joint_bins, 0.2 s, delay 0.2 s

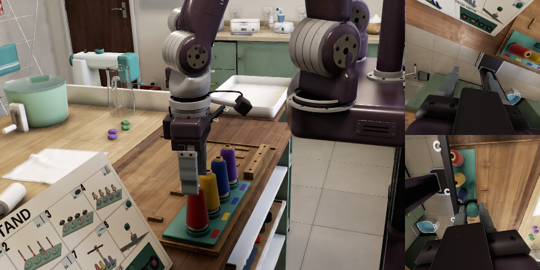R joints -41 30 23 85 0 42 -57, 391 94 279, 0 -1 -100, 99 14 0, 30. L joints 50 0 42 110 1 28 -40, 246 411 281, 0 -1 -100, 18 -98 1, 62. Torso joints 913. Base. Camera -40 1059 650, 35 -86 -38, -93 -36 -4

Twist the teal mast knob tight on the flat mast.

127 129 128 126 126 130 215 69 128 128 128 128 128 128 128 169 128 128 128 128
